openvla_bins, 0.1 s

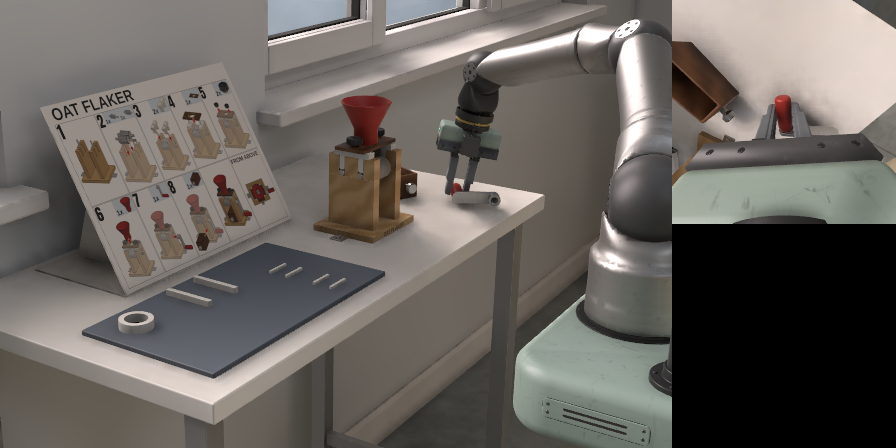R 225 -65 2081, -18 93 33, 98 18 3, 21. Camera 647, 1 -94 -33

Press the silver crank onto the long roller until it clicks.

118 118 125 131 135 134 25
